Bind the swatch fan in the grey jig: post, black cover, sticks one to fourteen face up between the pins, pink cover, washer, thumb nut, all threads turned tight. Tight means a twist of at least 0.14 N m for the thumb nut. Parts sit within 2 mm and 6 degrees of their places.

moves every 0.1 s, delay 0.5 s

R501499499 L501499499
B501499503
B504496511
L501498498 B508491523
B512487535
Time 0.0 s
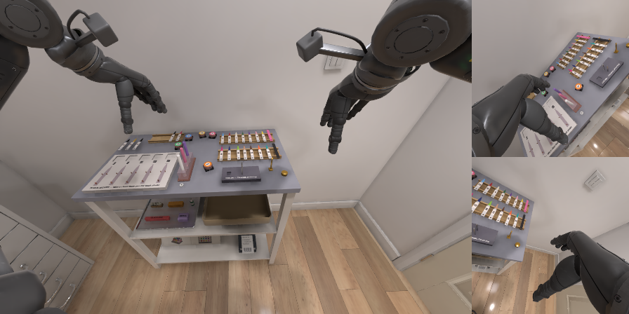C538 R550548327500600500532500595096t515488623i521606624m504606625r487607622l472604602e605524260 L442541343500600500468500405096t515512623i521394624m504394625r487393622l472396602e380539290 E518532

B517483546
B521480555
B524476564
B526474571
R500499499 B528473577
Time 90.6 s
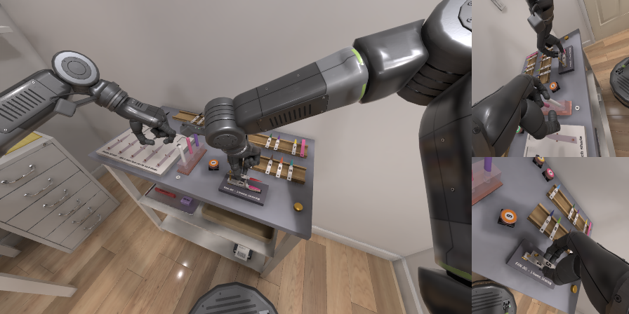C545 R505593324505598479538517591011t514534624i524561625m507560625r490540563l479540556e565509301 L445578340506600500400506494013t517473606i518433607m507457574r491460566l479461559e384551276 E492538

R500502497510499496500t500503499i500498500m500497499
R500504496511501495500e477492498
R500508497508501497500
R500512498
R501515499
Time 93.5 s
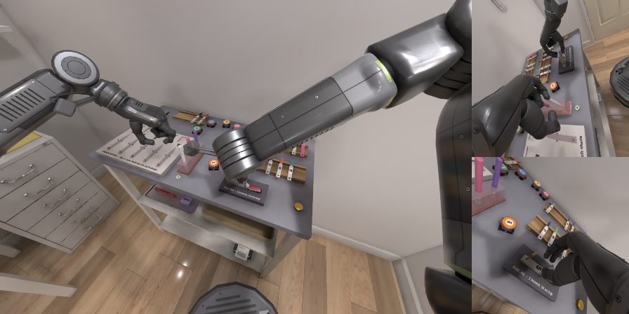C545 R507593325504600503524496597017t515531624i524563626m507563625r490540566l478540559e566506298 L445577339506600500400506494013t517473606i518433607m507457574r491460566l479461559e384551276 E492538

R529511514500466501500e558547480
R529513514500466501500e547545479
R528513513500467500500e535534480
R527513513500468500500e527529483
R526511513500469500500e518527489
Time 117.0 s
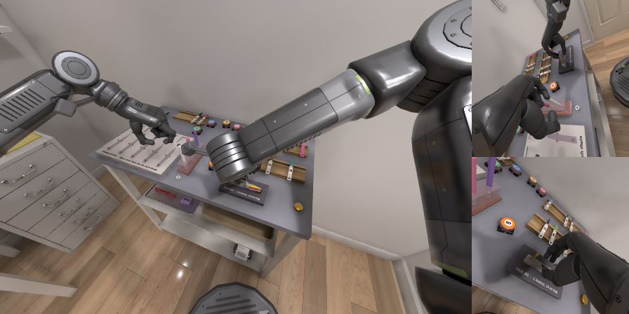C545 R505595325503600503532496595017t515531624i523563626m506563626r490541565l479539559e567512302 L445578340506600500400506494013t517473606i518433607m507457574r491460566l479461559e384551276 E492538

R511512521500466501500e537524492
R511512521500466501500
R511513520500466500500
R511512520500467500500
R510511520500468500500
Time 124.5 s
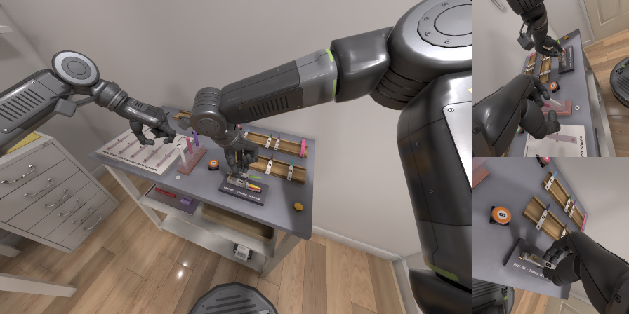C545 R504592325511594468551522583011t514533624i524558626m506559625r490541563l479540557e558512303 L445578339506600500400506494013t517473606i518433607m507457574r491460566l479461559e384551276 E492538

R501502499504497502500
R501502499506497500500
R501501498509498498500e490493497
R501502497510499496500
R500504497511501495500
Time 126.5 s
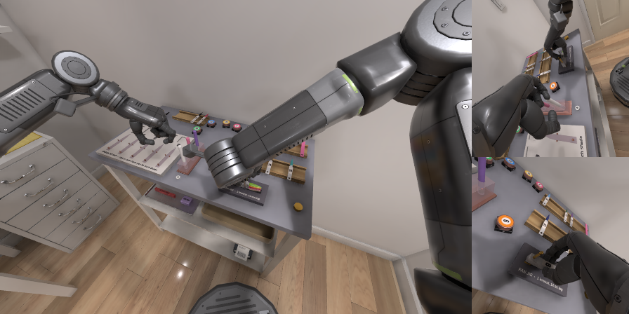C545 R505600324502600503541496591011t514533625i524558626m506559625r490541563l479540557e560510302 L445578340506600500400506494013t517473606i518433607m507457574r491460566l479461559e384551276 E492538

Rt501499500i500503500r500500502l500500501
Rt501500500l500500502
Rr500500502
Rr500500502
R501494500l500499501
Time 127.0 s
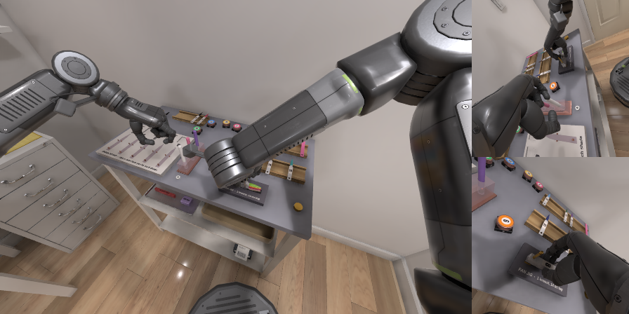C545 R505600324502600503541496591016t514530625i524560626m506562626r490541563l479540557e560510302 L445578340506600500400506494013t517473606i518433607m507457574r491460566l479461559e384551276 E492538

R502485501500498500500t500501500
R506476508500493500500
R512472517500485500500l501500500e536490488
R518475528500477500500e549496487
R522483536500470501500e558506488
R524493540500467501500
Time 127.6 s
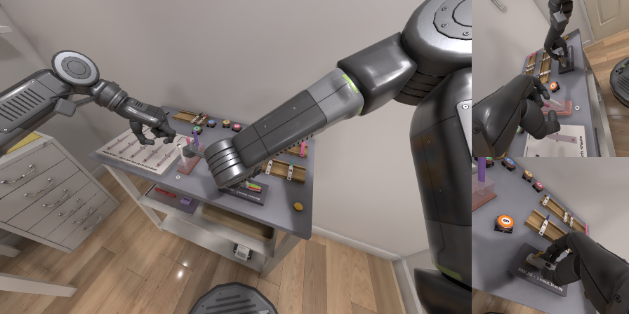C545 R505600324502600503541496591018t515530625i524563626m506563625r490541566l478540559e560510302 L445578340506600500400506494013t517473606i518433607m507457574r491460566l479461559e384551276 E492538

R524501541500466501500e558530494
R525507541500465500500e553540496
R525511541500465500500e543538496
R524512539501466500500
R522511536501469501500
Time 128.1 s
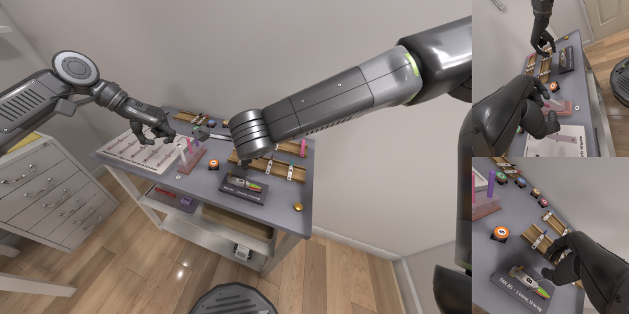C545 R510589334501600503516497599017t515531625i524563626m506563625r490541566l479539559e577507296 L445578340506600500400506494013t517473606i518433607m507457574r491460566l479461559e384551276 E492538

R520510534501471501500
R519509534501472500500e509536508
R518509533501472500500e505545511
R520510534501471500500e499552515
R522511537501469500500e487550520
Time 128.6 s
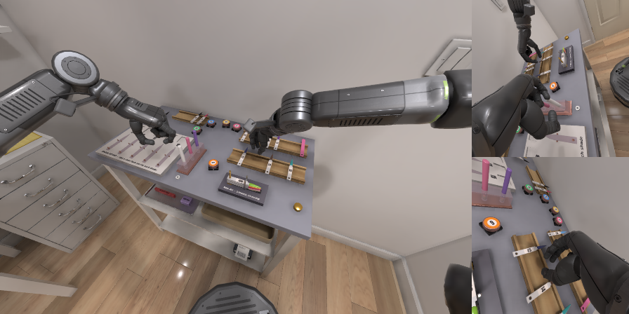C545 R522592353499600502461498592017t515531625i524563626m506563625r490541566l479539559e599522293 L445577339505600500400506494013t517473606i518433607m507457574r491460566l479461559e384551276 E492538

R521512534501470500500
R515508527501476500500
R509503516501485500500
R504500506501493500500
hold
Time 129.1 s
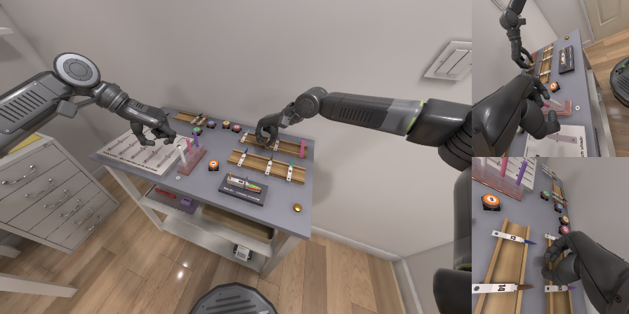C545 R531598370498600502424497565017t515531625i524563626m506563625r490541566l479539559e603540297 L445578340506600501400506494013t517473606i518433607m507457574r491460566l479461559e384551276 E492538

hold
hold
R500504499
R500509499
R500512499
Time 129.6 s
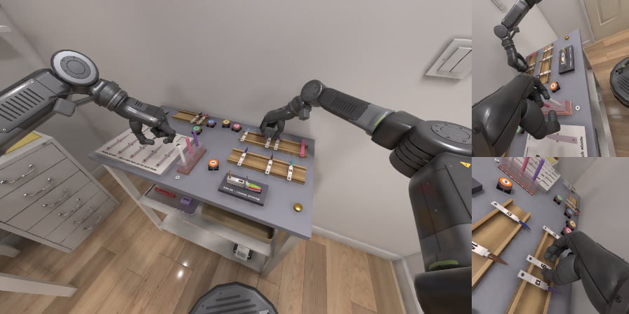C545 R538601380497600501407497537017t515531625i524563626m506563625r490541566l479539559e595551303 L445577339505600500400505494013t517473606i518433607m507457574r491460566l479461559e384551275 E492538

R500510499
R499507499
R500504499t500504500i500496500m500497500
R500501499t500506500i500494500m500495500
Rt500507500i500493500m500494500
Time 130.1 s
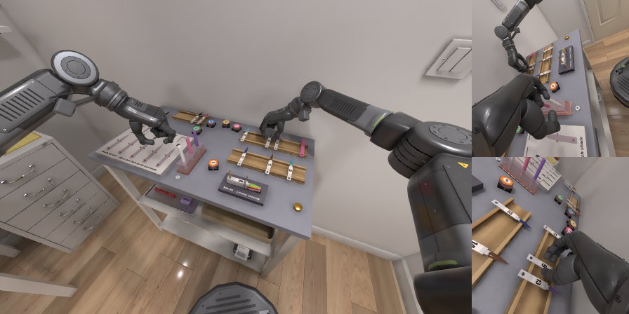C545 R538603381497600501407496537017t515531625i524563626m506563625r490541566l479539559e595553303 L445577339506600500400506494013t517473606i518433607m507457574r491460566l479461559e384551276 E492538

Rt500502499i500498499m500494499
Rt501505498i499497499m500499499r500500499
Rr500500498l500500499
Rr500500497l500500498
R500494498
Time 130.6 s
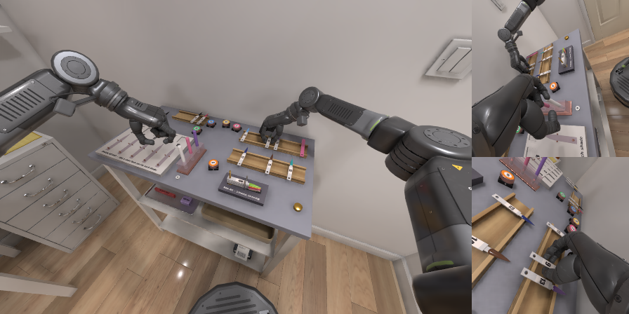C545 R538606381497600502407496537012t515534625i524560626m506560626r490541566l479539559e595554304 L445577339506600500400506494013t517473606i518433607m507457574r491460566l479461559e384551276 E492538

R500489498
R500483499
R499481498500501500500
R496479494500505499500
R492477486501510497500e511478492
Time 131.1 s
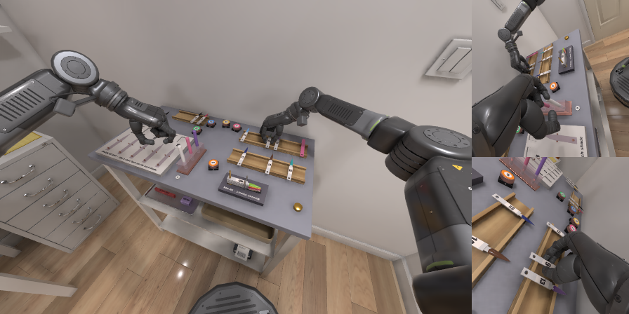C545 R538606381497600502407496537010t515534625i524559626m507560626r490540564l479539558e595554304 L445577339505600500400506494013t517473606i518433607m507457574r491460566l479461559e384551276 E492538

R487469476502519494500
R482463466502526493500
R478467461502531492500
R477478460500533492500
R477490461499533491500
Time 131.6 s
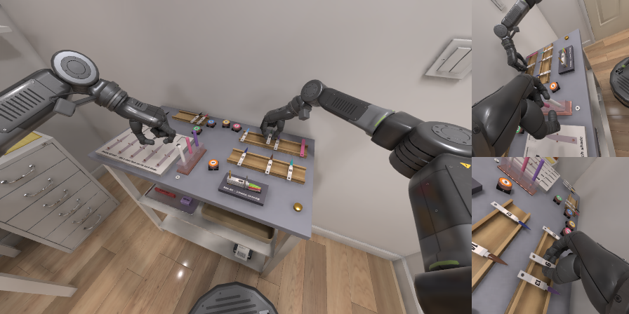C545 R537600380497600501408497539010t515534625i524559626m507560626r490540563l479539557e596551303 L445577339506600500400506494013t517473606i518433607m507457574r491460566l479461559e384551276 E492538

R477496461498533491500
R477500461498533491500e469468506
R478500461497533492500e462470508
R478499461496533492500e455472509
R478500462495533493500
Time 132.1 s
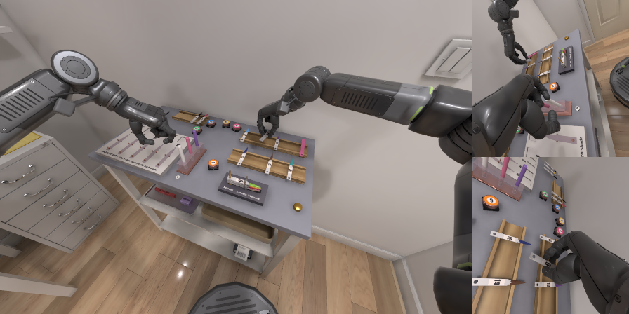C545 R528586364511599502435506575010t515534625i524559626m507560626r490540563l479539557e600530296 L445577339506600500400506494013t517473606i518433607m507457574r491460566l479461559e384551276 E492538

R478500462494532493500
R479500462493532494500
R480499463493531494500
R482500465493530495500e460493504
R486500471494524497500
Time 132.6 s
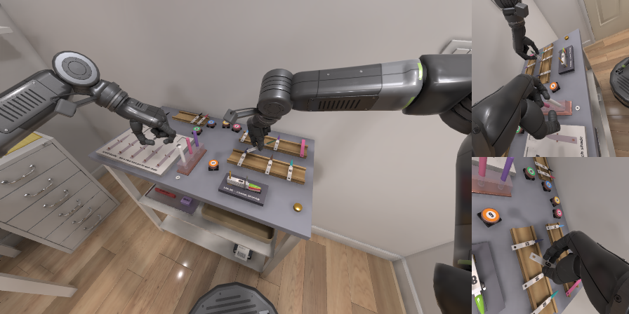C545 R519586348522597490477515596010t515534625i524559626m507560626r490540563l479539557e587519299 L445578340506600500400506494013t517473606i518433607m507457574r491460566l479461559e384551276 E492538

R490500479495517498500
R495499489497509499500
hold
R501499499
hold
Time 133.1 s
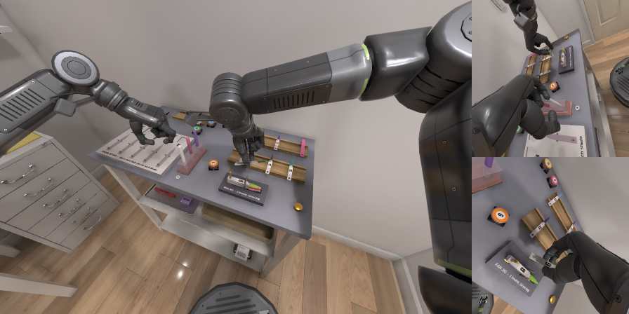C545 R509586330521593469529524592010t515534625i524559626m507560626r490540563l479539557e566513303 L445578339506600500400506494013t517473606i518433607m507457574r491460566l479461559e384551276 E492538

hold
R498500499501503501500
R496500500502507502500
R495501500
R497502500
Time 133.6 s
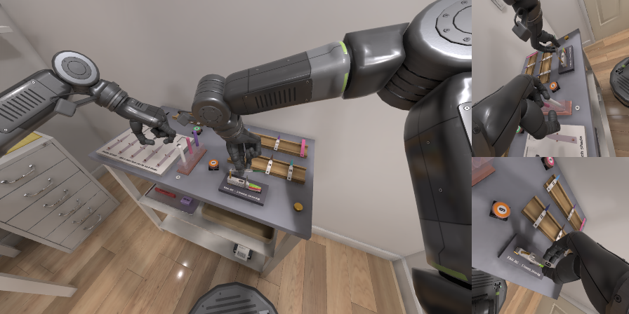C545 R506587324517591462544528585010t515534625i524559626m507560626r490540563l479539557e561512303 L445578340506600500400506494013t517473606i518433607m507457574r491460566l479461559e384551276 E492538

R499504500
R501504500
R502504499500501500500
R501503499
R501503500500502500500
R500503500500503500500
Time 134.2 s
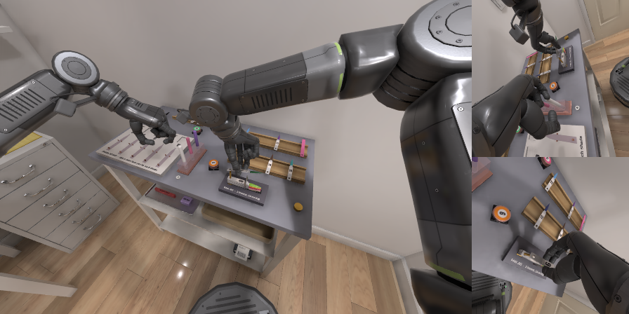C545 R504587324513592462549527583010t515534625i524559626m507560626r490540563l479539557e560513303 L445578340506600500400506494013t517473606i518433607m507457574r491460566l479461559e384551276 E492538

R500504500
R500504500
R501503499502500501500
R502501498504500502500
R503501497509498504500t500504499m499497499r500500499l500500499
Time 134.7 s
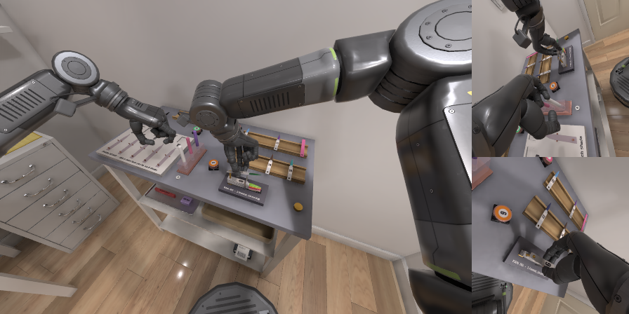C545 R504590325513592462550527582010t515534625i524559626m507560626r490540563l479539557e559514304 L445578340506600500400506494013t517473606i518433607m507457574r491460566l479461559e384551276 E492538

R504502496513497507500
R505503496514496510500e520491493
R505504496514497512500
R504504497510497511500
R503503497507497508500
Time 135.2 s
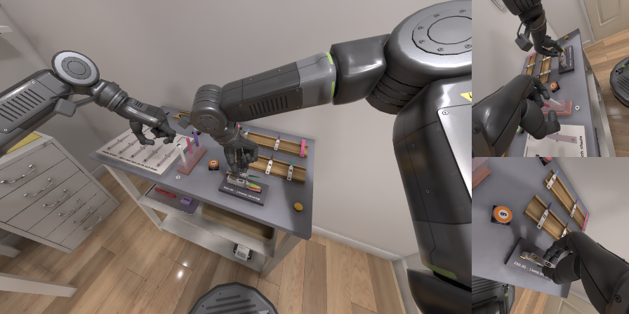C545 R504591325511592464551526582010t515534625i524559626m507560626r490540563l479539557e559514304 L445578339506600500400506494013t517473606i518433607m507457574r491460566l479461559e384551276 E492538

R502503498504497504500
R502502499504497502500
R501502499506498500500
R501502498509498498500
R500502497511499496500
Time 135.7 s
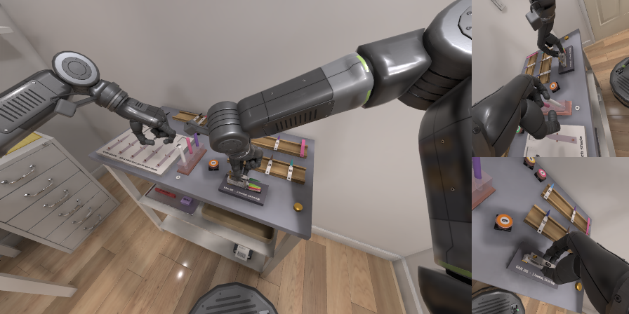C545 R505594325499599484544515588010t514534625i524558626m506559625r490540562l478539556e567512302 L445578340506600500400506494013t517473606i518433607m507457574r491460566l479461559e384551276 E492538

R500504496511500495500
R500508497507501497500
R501511498504501499500
R501509499
R502504499500500501500
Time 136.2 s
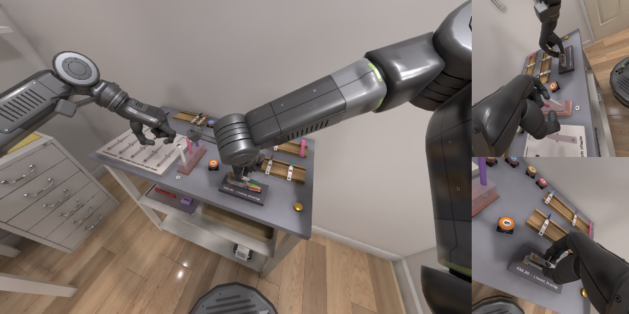C545 R505595324497600495539506592010t514534625i524558626m506559625r490540562l478539556e567511301 L445578340506600500400506494013t517473606i518433607m507457574r491460566l479461559e384551276 E492538

hold
hold
hold
R501499499t500502500i500499500m500499500
Rt500499500i500499500m500499500
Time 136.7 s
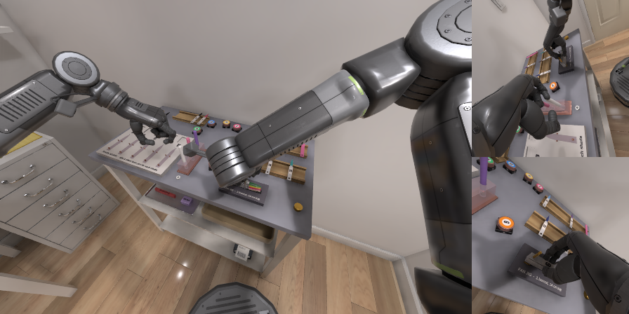C545 R505599324501600504540496591010t514534625i524558626m506559625r490540562l478539556e562512303 L445578340506600500400506494013t517473606i518433607m507457574r491460566l479461559e384551276 E492538

Ri500501500m500501500
Rt500499500i500502500m500502500
Rt500498500i500503500m500503500
Rt500497500i500503500m500503500
Ri500503500m500503500
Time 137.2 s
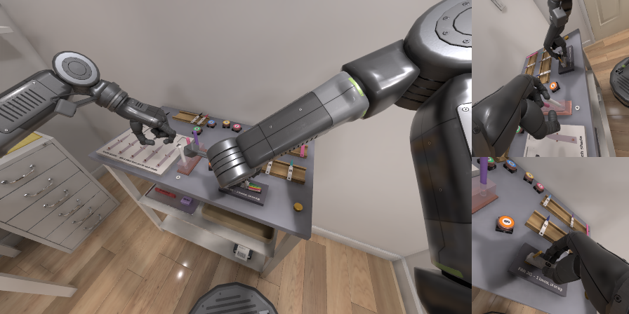C545 R505599324500600503540497592011t514533625i524559626m506560626r490540562l478539556e563512303 L445578340506600500400506494013t517473606i518433607m507457574r491460566l479461559e384551276 E492538

hold
Rm500499500r500500502l500500502
Rt501501499i500500499
R501494499r500500502
R503485500500498500500r500500502l501500501e506491493
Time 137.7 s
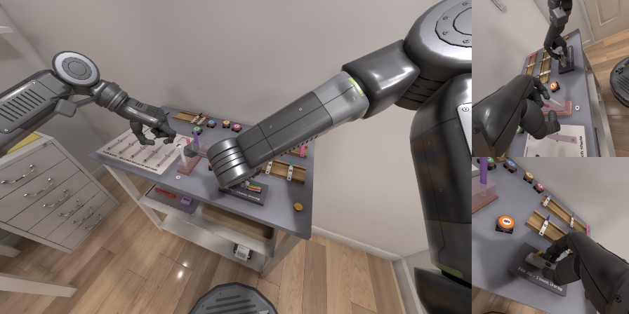C545 R505599324500600503540497592017t514531625i524562626m506563626r490540562l478539556e563512303 L445578340506600500400506494013t517473606i518433607m507457574r491460566l479461559e384551276 E492538

R508477502501493500500l501500501
R516474505500485500500
R525477507500476500500
R531484510500470500500
R534493510500467500500e572515477
R534502511500466500500
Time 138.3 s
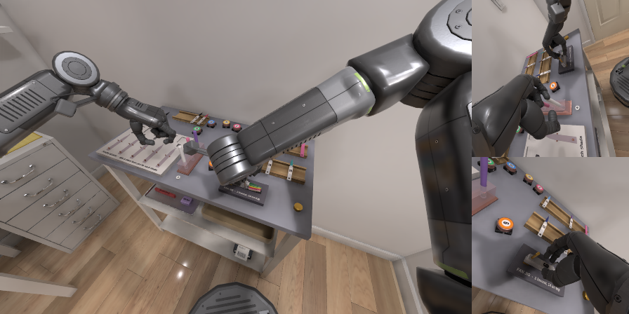C545 R505596324500600503539497592017t515531624i524563625m506563626r490540565l479539559e563511302 L445578340506600500400506494013t517473606i518433607m507457574r491460566l479461559e384551276 E492538

R534507511500465500500e570539475
R534510511500465500500e566552475
R535512511500466500500e558551472
R535513511500466500500
R534512511501466500500
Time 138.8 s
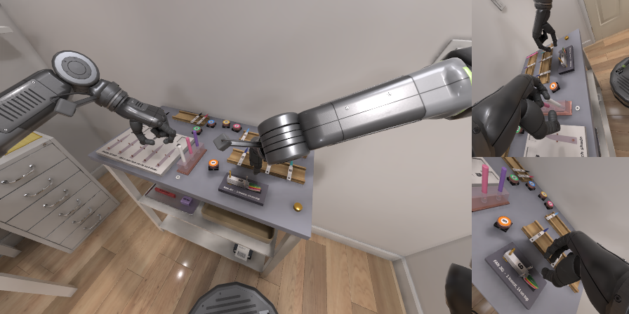C545 R517589328499600503498497600017t515531624i524563625m506563626r490540566l479539559e588510293 L445577340506600500400506494013t517473606i518433607m507457574r491460566l479461559e384551276 E492538

R532511510501467500500
R530511510501468500500e518531485
R531511511501467500500e513531491
R529511510501469500500e507525497
R523507507501475500500
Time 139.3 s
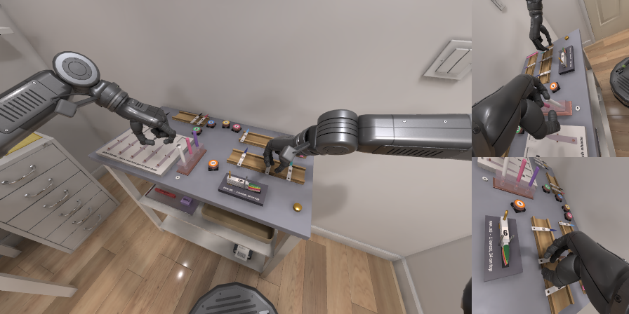C545 R533595334498600501445498583017t515531624i524563625m506562626r490540566l479539559e616530280 L445578340506600500400506494013t517473606i518433607m507457574r491460566l479461559e384551276 E492538

R514504503501483500500
R506501501
hold
hold
hold
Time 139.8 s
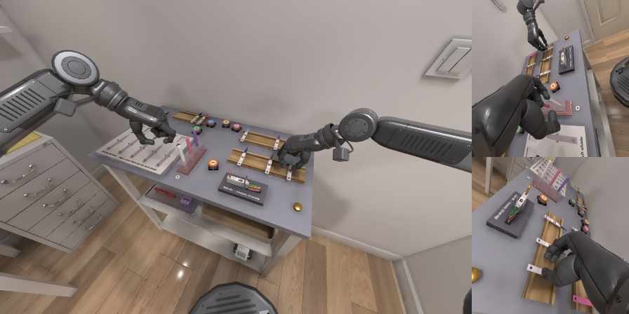C545 R548600339496600501410497543017t515531624i524563625m506562626r490540566l479539559e624544273 L445577339505600500400505494013t517473606i518433607m507457574r491460566l479461559e384551276 E492538

hold
hold
R499499498
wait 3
R499504500
R499509500
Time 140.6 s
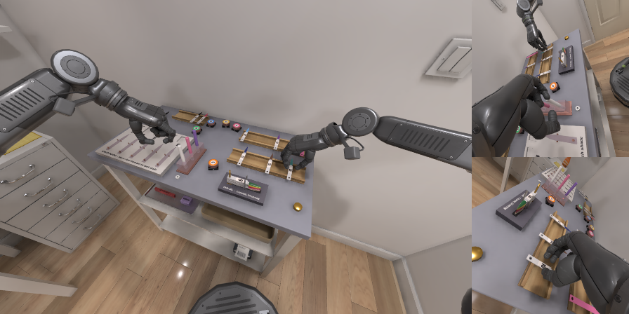C545 R550601339496600501407496537017t515531624i524563625m506562626r490540566l479539559e624545273 L445577339505600500400505494013t517473606i518433607m507457574r491460566l479461559e384551276 E492538

R499512500500500499500
R500510499
R500507499
R500504499t500501501i500497500m500496500
R499502499t500503501i500495500m500494500
